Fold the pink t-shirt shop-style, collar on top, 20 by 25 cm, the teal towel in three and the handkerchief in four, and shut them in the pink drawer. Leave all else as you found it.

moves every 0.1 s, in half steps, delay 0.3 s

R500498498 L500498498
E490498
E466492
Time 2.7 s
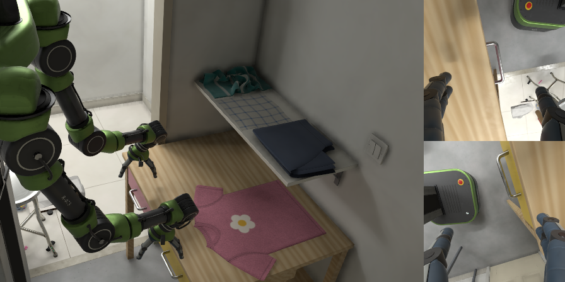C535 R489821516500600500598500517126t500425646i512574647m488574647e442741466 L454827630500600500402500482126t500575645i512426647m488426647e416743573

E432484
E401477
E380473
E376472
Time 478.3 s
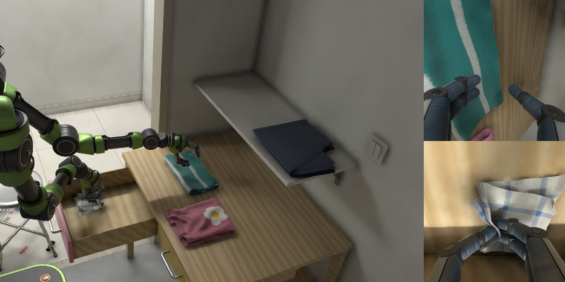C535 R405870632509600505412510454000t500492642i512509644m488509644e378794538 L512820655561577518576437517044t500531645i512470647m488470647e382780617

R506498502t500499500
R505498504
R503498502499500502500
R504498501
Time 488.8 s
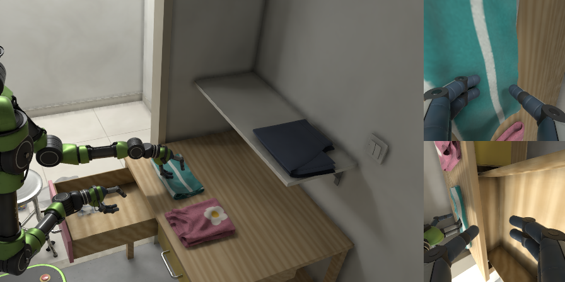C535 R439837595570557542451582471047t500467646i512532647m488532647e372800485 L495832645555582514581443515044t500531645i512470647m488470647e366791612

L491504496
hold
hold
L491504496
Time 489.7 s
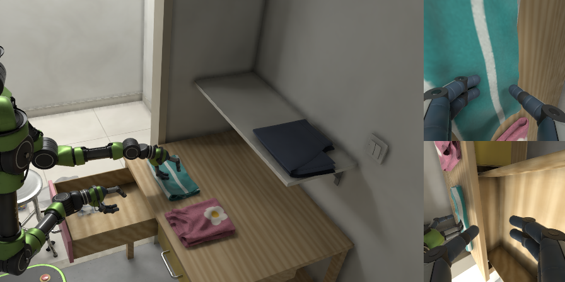C535 R439837595570557542451582471047t500467646i512532647m488532647e372800485 L490832643554583513582444515044t500531645i512470647m488470647e362793610

L475504486499502502500
L474504488499502502500
L473504487500502503500m500495501
L473504487500502503500
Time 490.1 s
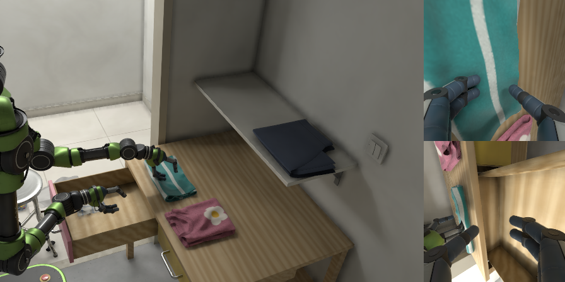C535 R439837595570557542451582471047t500467646i512532647m488532647e372800485 L487832641554583513582445514044t500531645i512470647m488470646e359795609

L472504484499502504500
L472504484
L472504484498502503500
L469504484499504504500
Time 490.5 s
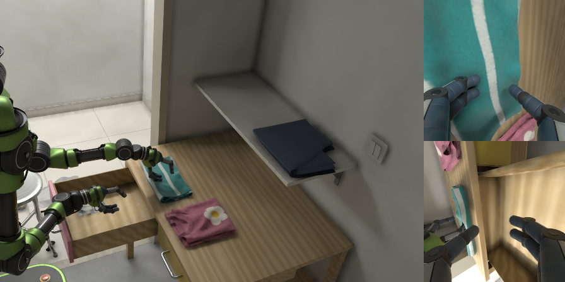C535 R439837595570557542451582471047t500467646i512532647m488532647e372800485 L483832639553584512583446513044t500531645i512470647m488470646e355796608

L471502485
L471504485
L472504484499502504500m500495501
L472504484
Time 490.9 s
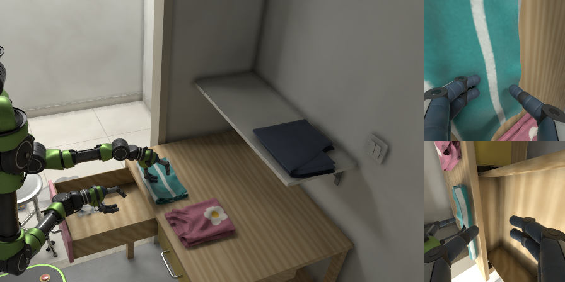C535 R439837595570557542451582471047t500467646i512532647m488532647e372800485 L478832636551585511584448512044t500531645i512470647m488470646e351797607

L472504484499504504500m500495502
L474504485
L475504486498502503500
L475504486498502503500m500495501
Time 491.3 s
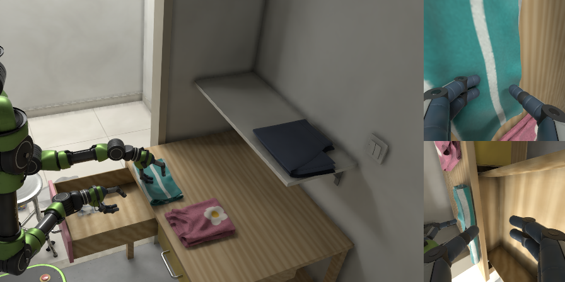C535 R439837595570557542451582471047t500467646i512532647m488532647e372800485 L474832633550586510586449511044t500531645i512470647m488470646e347798606

L477504487499502504500
L477504487
L479504489500502503500
L480504490
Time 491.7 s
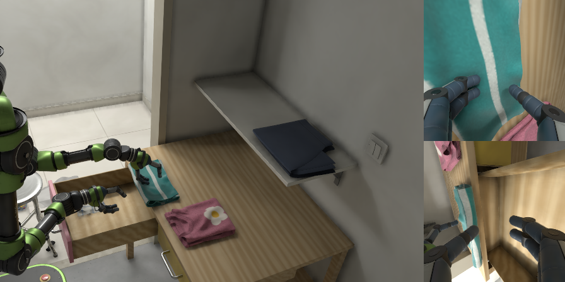C535 R439837595570557542451582471047t500467646i512532647m488532647e372800485 L470832631548587509587451510044t500531645i512470647m488470647e344799605

hold
hold
L495504496499500502500m500494500
hold
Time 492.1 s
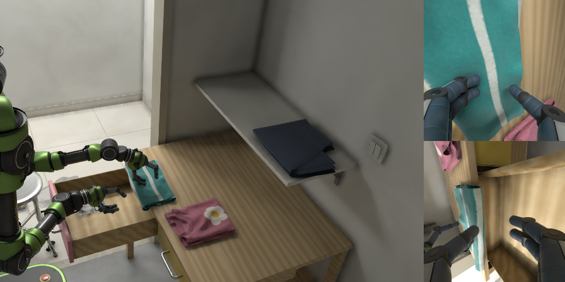C535 R439837595570557542451582471047t500467646i512532647m488532647e372800485 L466832629547588508587452509044t500531645i512470647m488470647e341800604

L497502498
hold
hold
R509502504502500497500t500498500i500502500m500503500
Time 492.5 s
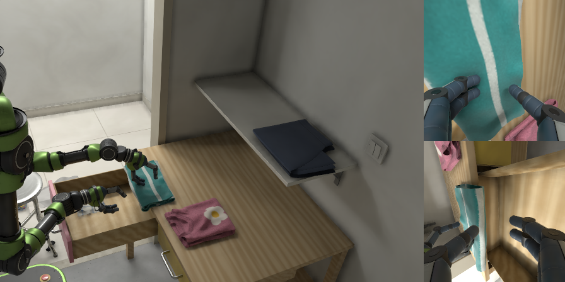C535 R439837595570557542451582471047t500467646i512532647m488532647e372800485 L466833629546588508588453509044t500531645i512470647m488470646e341800604

R520506510504500495500t500497500i500503500m500504500
R527510513505500494500t500495500i500505500m500505500
R529510515503500492500t500497500i500503500m500503500 Lm500495501
R528508516503500492500t500495500i500505500m500504500
R526508515503500492500
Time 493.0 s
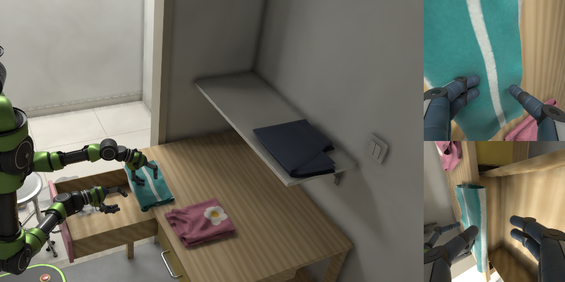C535 R440838596571556543452583472050t500466646i512533647m488533647e372800486 L466832629546588508588453509044t500531645i512470647m488470646e341800604

R526506515505500494500t500496500i500504500m500504500 Li500498501
R526504512505500494500i500503500
R526502512504500495500 Lm500496501
R527500513502500494500
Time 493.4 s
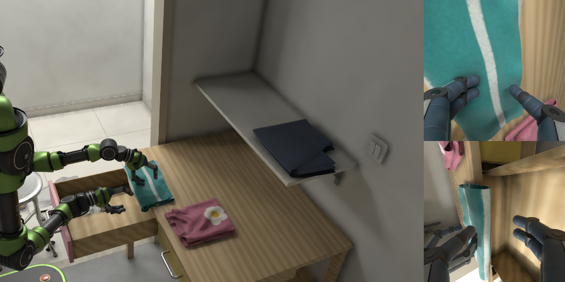C535 R446840599574552544456586474060t500461646i512538647m488538647e373801491 L466832629546588508588453509044t500531645i512470647m488470646e341800604

R529500515 Li500498500
R531500516
R531498516
R532500517
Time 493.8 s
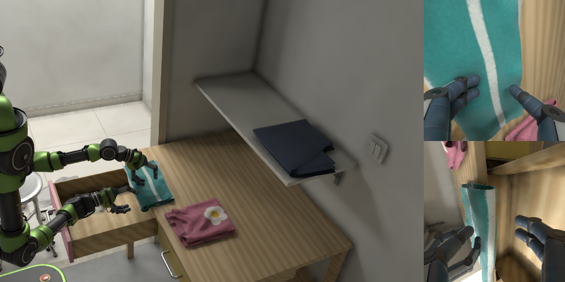C535 R451840602575548545459588476064t500459646i512540647m488540647e374801496 L466832629546588508588453509044t500531645i512470647m488470647e341800604

R532498517
R529500515
R526498512
R520498510
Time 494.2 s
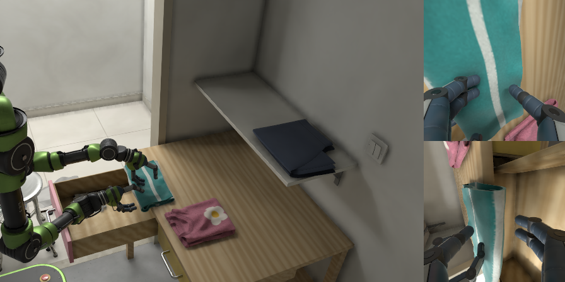C535 R457840605576547545460588476064t500459646i512540647m488540647e375801501 L466832629546588508588453509044t500531645i512470647m488470647e341800604

R514498508
R511496506 Lm500496501
R506496502t500504499i500497499m500497499
R504494501t500503500i500497500m500497500
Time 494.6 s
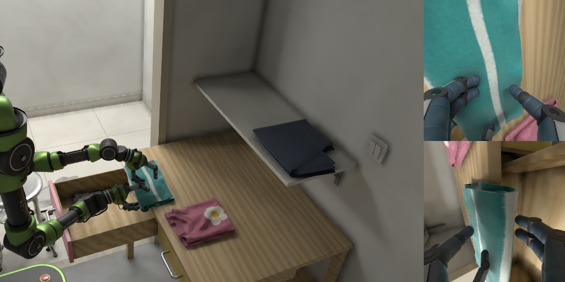C535 R462840608576547545460588476065t500459646i512540647m488540647e377801505 L466832629546588508588453509044t500531645i512470647m488470647e341800604

R500492500t500505500i500496500m500496500
R500490500t500511498i500491499m500491499 Li500498500
R498490499t500505500i500495500m500495500
R498490499t500503500
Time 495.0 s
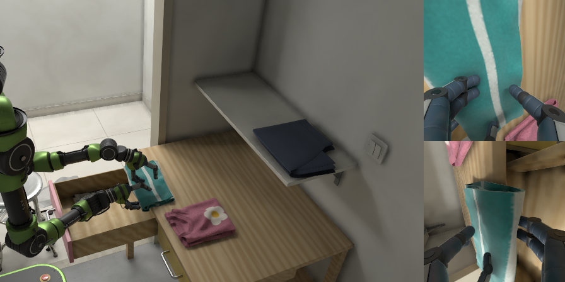C535 R463840609576547545460588476060t500461645i512539646m488538646e378801506 L466832629546588508588453509044t500531645i512470647m488470647e341800604

R498492499t500510498i500492499m500492499
R498492499t500504500i500495500m500495500
R500492500t500503500i500496500m500495500
R500492500t500500501m500499500 Li500498501
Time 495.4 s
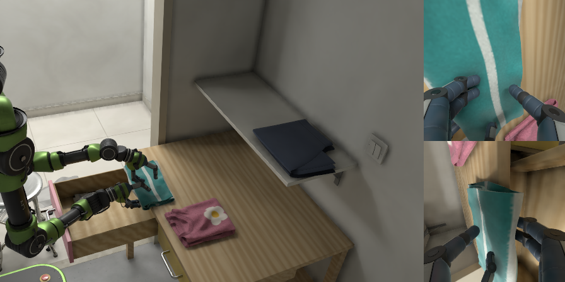C535 R464838609576547545460588476048t500468645i512533646m488533646e378801505 L466833629546588508588453509044t500531645i512470646m488470647e341800604

R500492500t500509498i500493499m500493499
R498492499t500504500i500496500m500496500
R498492499t500503501i500496501m500496501
Rt500502502i500497501m500497501
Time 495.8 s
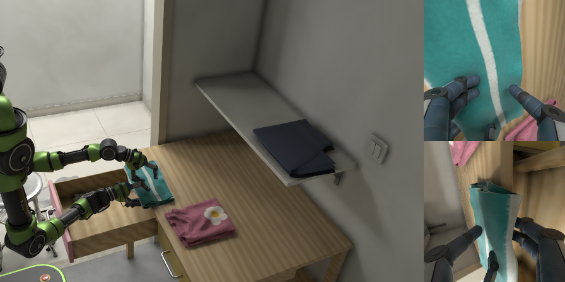C535 R464837609576547545460588476038t500473645i512528646m488527646e377801505 L466833629546588508588453509044t500531645i512470646m488470647e341800604

R500494500t500503501i500496500m500496500
R500494500t500504500i500495500m500494500
Rt500506500i500495500m500494500
Ri500495500m500495500
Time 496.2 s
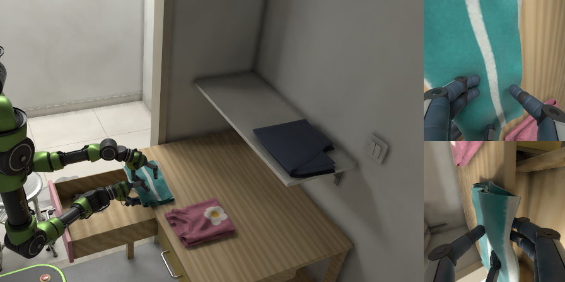C535 R464836609576547545460588476028t500478645i512523647m488523647e377801505 L466832629546588508588453509044t500531645i512470647m488470647e341800604

Rt500503500i500495500m500495500
Rt500509496i500492497m500491497
Rt500517492i500486495m500485494
R501500498t500520491i500485494m500482493
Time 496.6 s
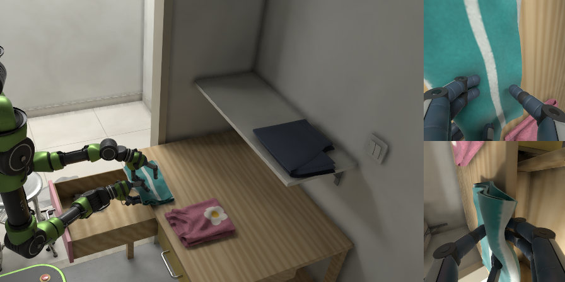C535 R464835609576547545460588476019t500483646i512518647m488519647e377801505 L466832629546588508588453509044t500531645i512470647m488470647e341800604

Rt500520490i500483493m500481492 Li500499500
R501500498m500481492
R500500500
R500502500
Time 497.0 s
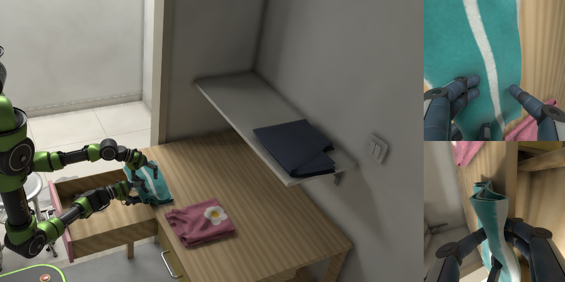C535 R464835609576547545460588476009t500489643i512514646m488516647e377801505 L466832629546588508588453509044t500531645i512470647m488470647e341800604

Rt500518491
hold
hold
Ri500483493
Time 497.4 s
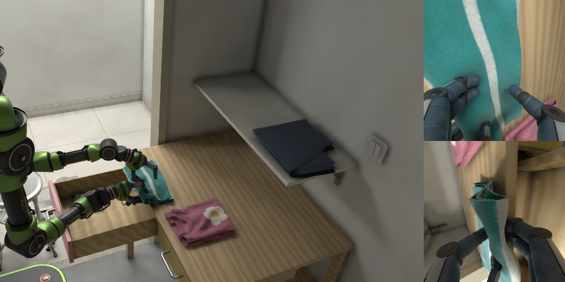C535 R464836609576547545460588476007t500490643i512514646m488515646e378801505 L466832629546588508588453509044t500531645i512470647m488470647e341800604

Li500498500
Lm500496500
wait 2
R494498495 Li500498501
R486498492 L494502498
R483498489 L492502497
R483496489 L492504497m500495501
R484496491 L492504497
R486498492 L492504497
